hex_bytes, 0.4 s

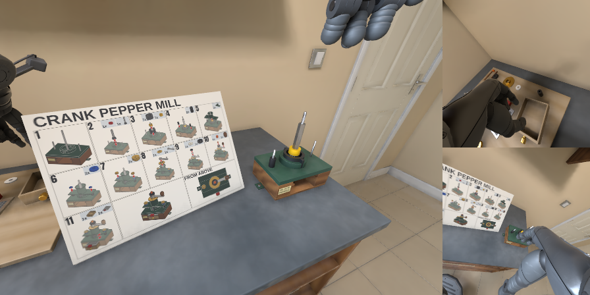R 89 -17 89, 0 100 -3, 0 3 100, 96, tips 15 -12 123, 21 106 124, 4 106 125, -13 107 122, -28 104 102. L -499 206 360, 3 99 17, 98 0 -17, 16, tips 15 -25 124, 15 -69 125, 6 -43 74, -10 -40 66, -22 -39 59. Base. Head 0 17. Camera 368, 0 52 86, 100 0 0

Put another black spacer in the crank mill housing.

8048028008008008000008008008008008008008008008008008008008008008009A962FA8E800800800D52800800800800800800800800800800800800800800800800800800800800
